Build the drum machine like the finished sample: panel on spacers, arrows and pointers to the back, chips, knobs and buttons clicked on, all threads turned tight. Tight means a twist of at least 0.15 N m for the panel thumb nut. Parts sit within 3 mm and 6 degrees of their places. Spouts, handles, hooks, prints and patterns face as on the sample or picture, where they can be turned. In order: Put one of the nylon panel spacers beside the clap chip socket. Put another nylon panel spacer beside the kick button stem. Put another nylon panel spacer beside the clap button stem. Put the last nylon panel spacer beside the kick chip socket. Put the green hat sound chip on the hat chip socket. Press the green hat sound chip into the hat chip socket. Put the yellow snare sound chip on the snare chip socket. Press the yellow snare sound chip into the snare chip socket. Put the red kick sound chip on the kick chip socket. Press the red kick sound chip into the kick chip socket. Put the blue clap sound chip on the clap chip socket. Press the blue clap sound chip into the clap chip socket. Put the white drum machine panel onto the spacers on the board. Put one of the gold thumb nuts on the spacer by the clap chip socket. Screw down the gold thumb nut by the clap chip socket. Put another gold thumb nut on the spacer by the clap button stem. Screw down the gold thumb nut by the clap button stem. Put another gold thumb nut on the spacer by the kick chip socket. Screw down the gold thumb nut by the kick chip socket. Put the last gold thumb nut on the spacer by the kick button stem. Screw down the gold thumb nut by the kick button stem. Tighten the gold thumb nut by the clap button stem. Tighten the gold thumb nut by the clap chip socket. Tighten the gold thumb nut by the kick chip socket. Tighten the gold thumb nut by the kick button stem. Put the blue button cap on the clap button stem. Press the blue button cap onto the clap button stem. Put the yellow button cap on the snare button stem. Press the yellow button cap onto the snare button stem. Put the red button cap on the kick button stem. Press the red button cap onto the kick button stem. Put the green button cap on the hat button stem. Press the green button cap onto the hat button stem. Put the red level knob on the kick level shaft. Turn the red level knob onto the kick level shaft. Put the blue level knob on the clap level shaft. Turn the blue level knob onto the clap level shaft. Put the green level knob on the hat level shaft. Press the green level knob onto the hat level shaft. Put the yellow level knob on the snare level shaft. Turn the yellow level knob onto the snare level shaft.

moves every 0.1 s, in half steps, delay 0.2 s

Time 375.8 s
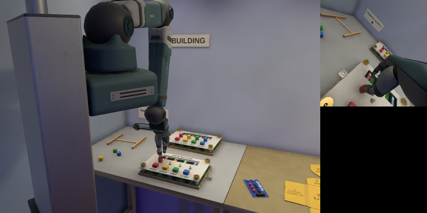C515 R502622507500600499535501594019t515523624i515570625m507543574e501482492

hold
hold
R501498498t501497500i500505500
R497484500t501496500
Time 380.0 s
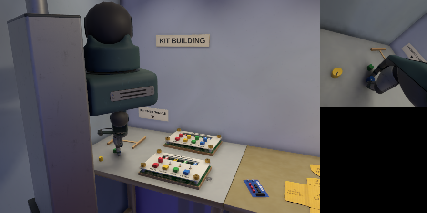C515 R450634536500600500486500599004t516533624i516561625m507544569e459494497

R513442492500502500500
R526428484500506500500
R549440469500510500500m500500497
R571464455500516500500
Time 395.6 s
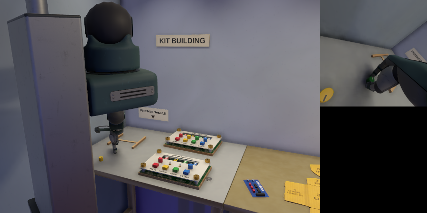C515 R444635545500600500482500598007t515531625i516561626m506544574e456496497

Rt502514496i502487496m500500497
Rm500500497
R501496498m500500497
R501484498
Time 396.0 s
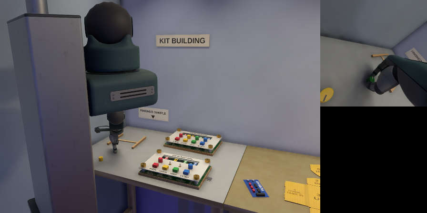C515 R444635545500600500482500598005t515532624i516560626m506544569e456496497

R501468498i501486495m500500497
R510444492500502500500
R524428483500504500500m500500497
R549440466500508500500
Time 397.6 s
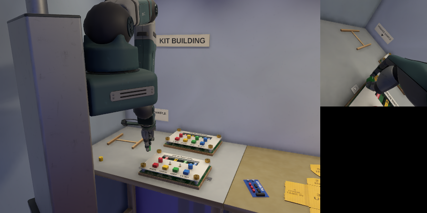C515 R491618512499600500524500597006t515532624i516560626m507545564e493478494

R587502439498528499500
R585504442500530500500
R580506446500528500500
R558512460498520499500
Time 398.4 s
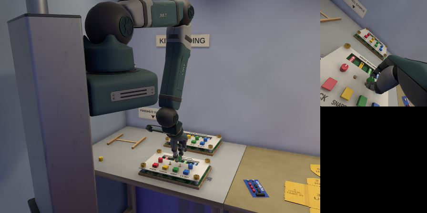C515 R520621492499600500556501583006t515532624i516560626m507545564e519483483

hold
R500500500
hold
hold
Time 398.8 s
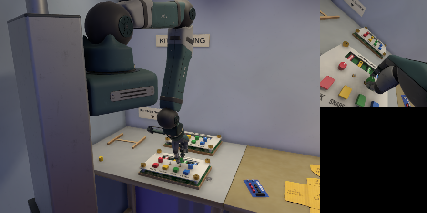C515 R520621492500600500556500583006t515532624i516560626m507545564e519483483

R498504499
R498508499
R502510501
R502508501t503513496m500500499
R500508500
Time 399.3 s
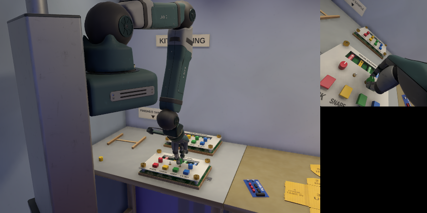C515 R520623492500600500556500583006t515532624i516560626m507545564e519484483

R500508500
R500508500
R500506500
R500504500
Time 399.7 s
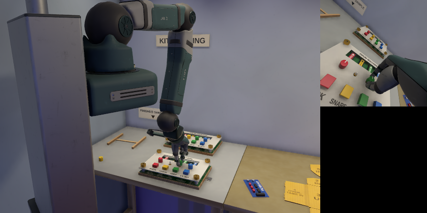C515 R520625492500600500556500583006t516532624i516560626m507545563e519486483

hold
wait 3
Rt501507498i501493498
Rt500499500i500499500
Rt500498500i500502500
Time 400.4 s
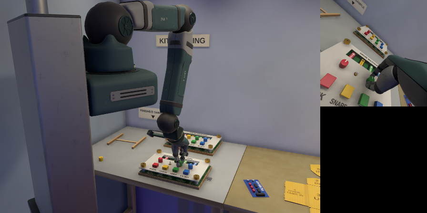C515 R520625492500600500556500583006t516532624i516560626m507545563e519487483

Rt500496500i499504500
Rt500492500i499510500m500500502
Ri500509500m500497504
Rt500497500i500505499m500500505
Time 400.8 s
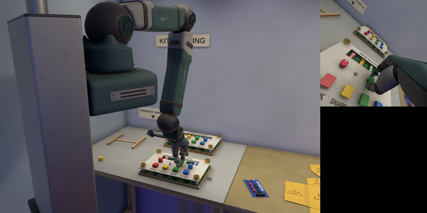C515 R520625492500600500556500583013t515527624i515565626m507545563e519487483

Rm500499507
Rm500500506
Rm500500505
hold
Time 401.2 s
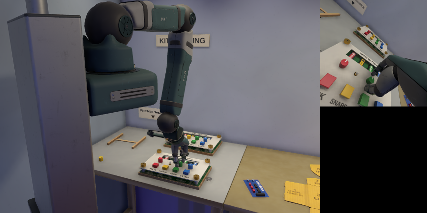C515 R520625492500600500556500583018t515524624i515570625m507543571e519487483

Rm500500502
R500498500
R502496501
R503496502
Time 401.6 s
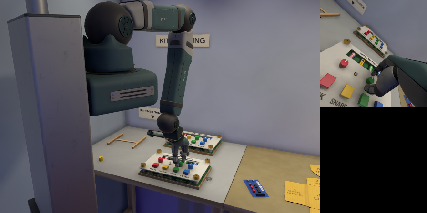C515 R520625492500600500556500583018t515524624i515570625m507543574e519487483

hold
R503500502
R504500505
R504500505
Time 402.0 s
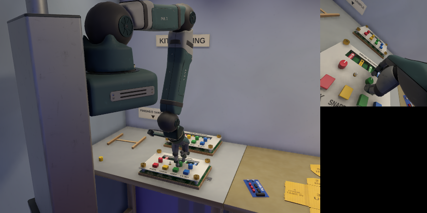C515 R521625492500600500556500583018t515524624i515570625m507543574e519486483

R502500504
hold
R499500502
R498500499
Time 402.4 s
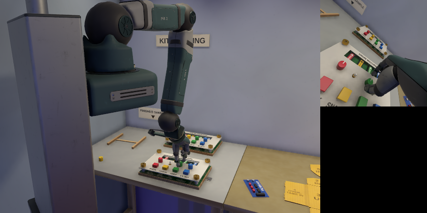C515 R521625493500600500556500583019t515523624i515570625m507543574e519486483

R496500495
R496500492
R496500492
hold
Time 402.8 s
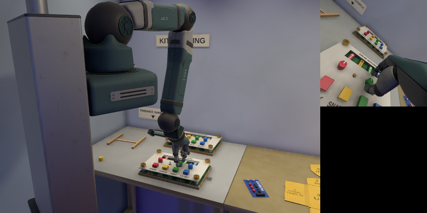C515 R521625492500600500556500583018t515523624i515570625m507543574e519486483

hold
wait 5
R500500503
hold
R500500503
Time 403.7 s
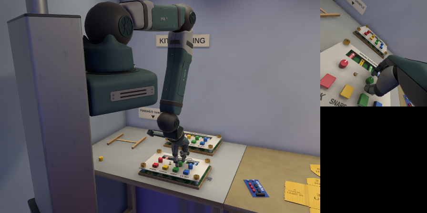C515 R521625492500600500556500583018t515523624i515570625m507543574e519486483

R502500504
R504500505
R505500503
hold
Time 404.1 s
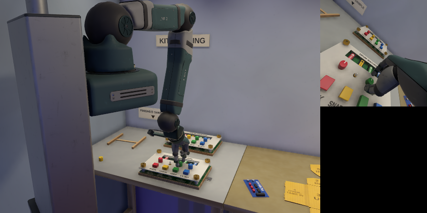C515 R521625493500600500556500583018t515523624i515570625m507543574e519486483

hold
hold
R498498496
R496500492
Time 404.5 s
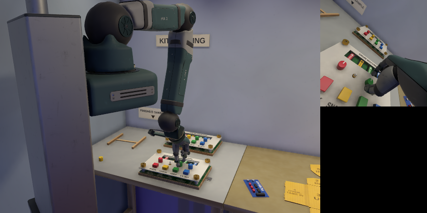C515 R521625493500600500556500583018t515523624i515570625m507543574e519486483

R495500494
R496500495
hold
hold
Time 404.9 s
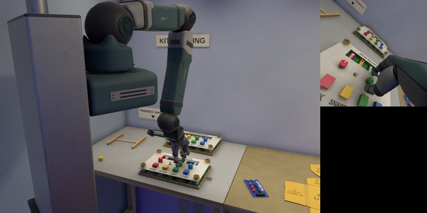C515 R520625492500600500556500583018t515523624i515570625m507543574e519486483

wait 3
R500486500
R502474504
R515478518
R524494529
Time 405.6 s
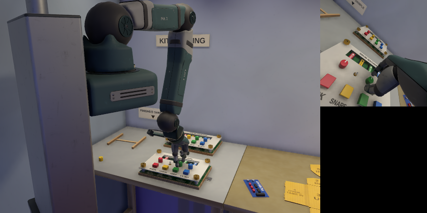C515 R521623492500600500556500583018t515523624i515570625m507543574e519483483

R520506524
R508512510
R500512500
R500516500
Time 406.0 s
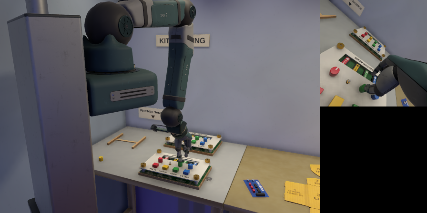C515 R524622497500600500556500583019t515523624i515570625m507543574e519482483

hold
hold
hold
R501498498t500496501i500505501
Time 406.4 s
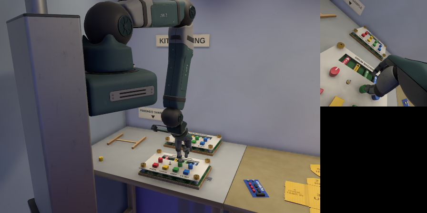C515 R524622497500600499556501583019t515523624i515570625m507543574e519482483

R497482500t501495501
R473468510501492498500
R443464518501482498500t500498500i500501500
R419476528500476500500
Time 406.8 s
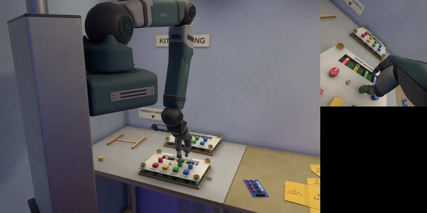C515 R523619497500600500556500583024t515520625i515575626m507543574e517478483

R405492534500472500500
R400500535500470500500
R397500535502468501500
R394500536502468501500
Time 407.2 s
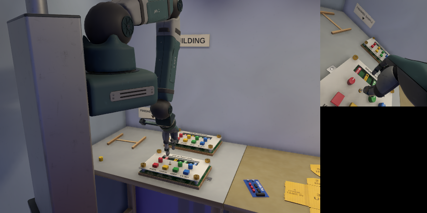C515 R503615504500600500536500593026t515519625i515575626m507543574e502476490

R394500533500468500500
R393500530499470502500
R393500527499470502500
R392498524502470501500
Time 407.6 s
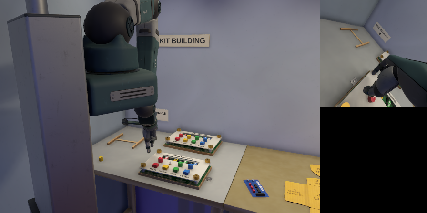C515 R481615511500600500513500599026t515519625i515575626m507543574e483475495

R391498523502470501500
R392500522500472500500
R391500519499472502500
R391502516500474503500
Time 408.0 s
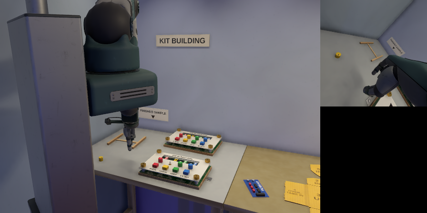C515 R461615515501600500493500600026t515519625i515575626m507543574e464475496

R395510517502476501500
R410536513500478500500
R431556510500484500500
R460556504
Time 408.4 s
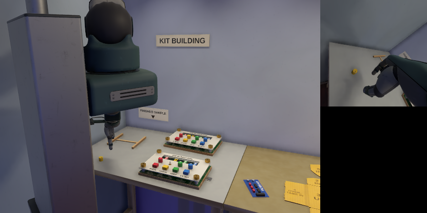C515 R437619520501600500472500596026t515519625i515575626m507543574e449478493

R483542500502498501500
R496522499
R498506499500500500500
hold
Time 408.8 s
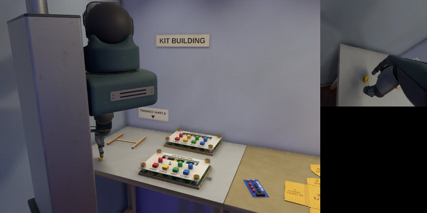C515 R432628520500600500469500595026t515519625i515575626m507543574e445487494

hold
hold
R498504506t500507500i500494500
R495510514
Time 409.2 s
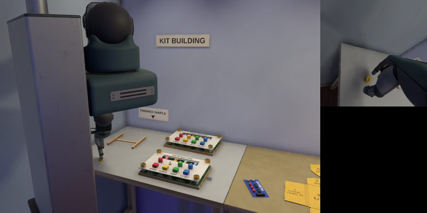C515 R432628520500600500469500595026t515519625i515575626m507543574e445487494

R495518514i500493500
R496524509t500506500i500493500
R498524503t500505500i500493500
R499518502t500505500i500493500
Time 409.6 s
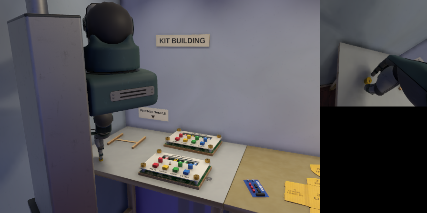C515 R431632523500600500469500595014t515526625i515567626m507543574e445491494

R500510500t500505500i501493500
Rt500506500i501493500
Rt500503499i501496499
Rt500507498i501492497m500500499
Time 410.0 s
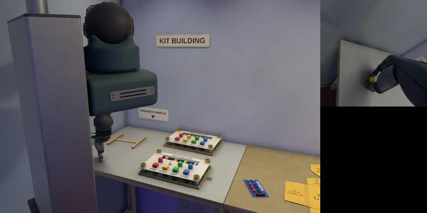C515 R431634523500600500469500595006t515531625i516560627m507543574e444494494

Rt501512496i502487495m500500497
Rt501514495i502486495
Ri502487495m500500497
Rm500500497
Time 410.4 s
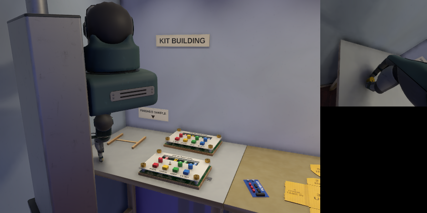C515 R431635523500600500469500595005t515532624i516559626m507543571e445494494

Rm500500497
Rm500500497
R500498500
R500484500m500500497
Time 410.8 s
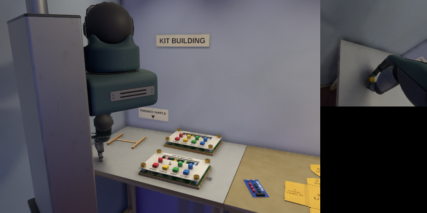C515 R431634523500600500469500595005t515531624i516559625m507543568e445494494

R503466500
R513442495500502500500t502513497m500500497
R530428489500506500500
R557440482500512500500
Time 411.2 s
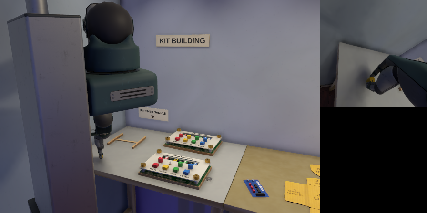C515 R433625522500600500470500595005t515531624i516559625m507544565e445486494

R582464474500518500500t502514496i502488496m500501498
R595486469500522500500
R599498467500524500500
R601500468500526500500
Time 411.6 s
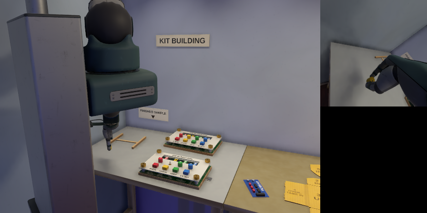C515 R447618517500600500481500598005t515531624i516559625m507544563e456478495

R601500468498526499500
R602500467498528499500
R602500467500528500500
R602500467501530498500
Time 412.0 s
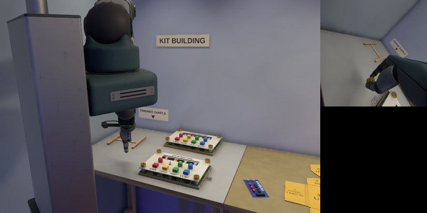C515 R468618510500600500501500600005t515532624i516559625m507545563e472478497

R602502467501530498500
R603502465498532499500
R602500467498532499500
R601502468500532500500
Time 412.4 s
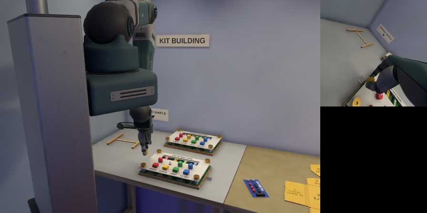C515 R489618503500600500524500597005t515532624i516559625m507545563e491480495

R593506468501530498500
R568512477501520498500
R542516486498512499500
R520512492
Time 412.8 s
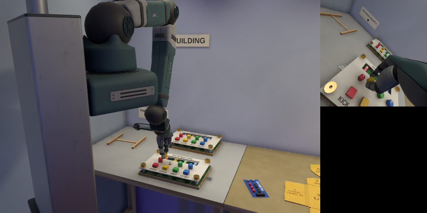C515 R508620497500600500544500590005t515532624i516559625m507545563e508482489

hold
hold
hold
hold
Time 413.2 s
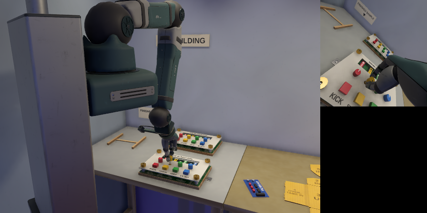C515 R510621496500600500546500589005t515532624i516559625m507545563e510483488

R500504503
R500510503
R500510503
R502508501
R500508500
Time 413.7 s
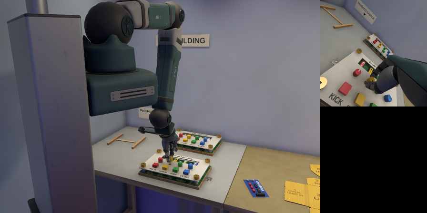C515 R510623497500600500546500589005t515532624i516559625m507545563e510484488

R500508500
R500508500
R500508500
hold
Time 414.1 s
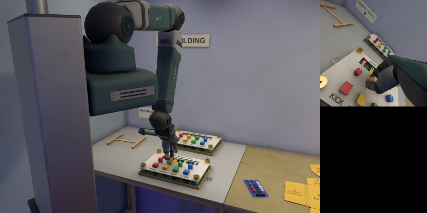C515 R510625497500600500546500589005t516531624i516559625m507545563e510486488

hold
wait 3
Rt501507498i501494498
Rt500499500i500499500
Rt500498500i500502500
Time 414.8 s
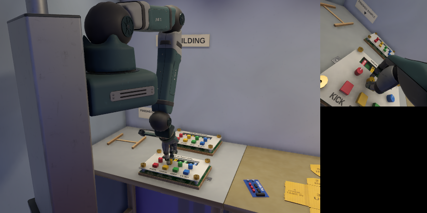C515 R510625497500600500546500589006t516531624i516559625m507545563e510487489

Rt500496500i500504500
Rt500492500i500510500m500500502
Rm500499507
Rt500497500m500499505
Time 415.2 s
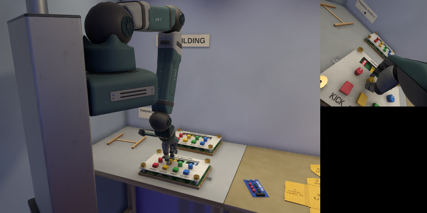C515 R510625497500600500546500589016t516525625i516566626m507544564e510487489

Rm499500506
Rm499500506
hold
Rm500500502
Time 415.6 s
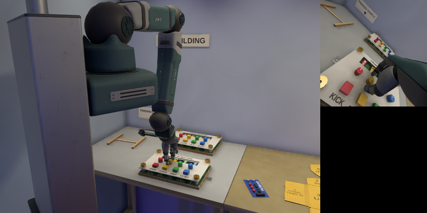C515 R510625497500600500546500589019t516523625i516570626m506543572e510487489

Rm500500501
R498498503m500500501
R491496506500496500500
R488496511
R490498517500496500500
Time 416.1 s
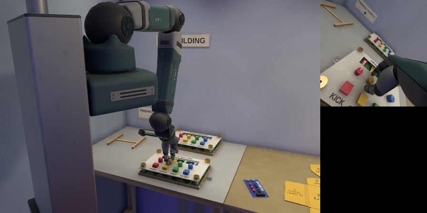C515 R510625498500600500545500589019t516523625i516570626m506543574e509486489

R494500515500496500500
hold
R500498503
R508498503501502498500
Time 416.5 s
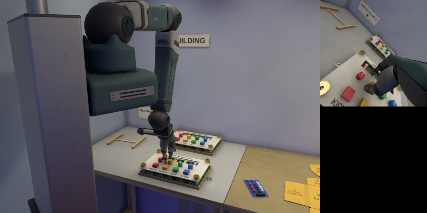C515 R508625500500600500542500591019t516523625i516570626m506543574e507486490

R510500500
R507500493500504500500
R507500490t499501500
R509500491500504500500
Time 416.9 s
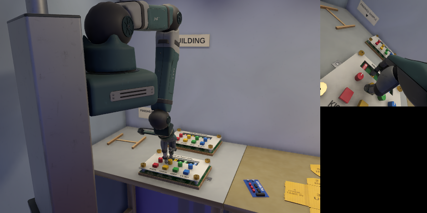C515 R509625500500600500543500590019t516523625i516570626m506543574e508486489

R510500492500504500500
R510500492500504500500
R511500495t499502499
R512500496500504500500
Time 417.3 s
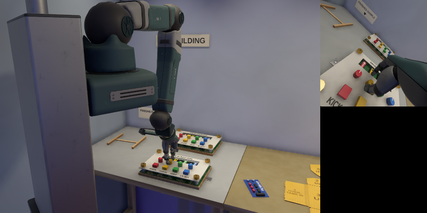C515 R511625498500600500546500589019t515523625i516570626m506543574e510486488

R513500499
R513500499500502500500
R510500500500502500500
Rt500501500
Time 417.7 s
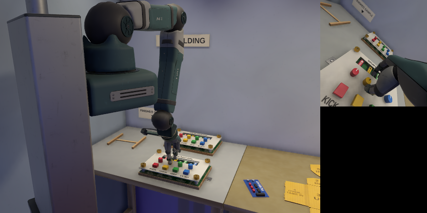C515 R514625498500600500548500588018t514524624i516570626m506543574e512486487

R503500500
R503500495500502500500
R493500493500500500500t501500501
R477500494500494500500
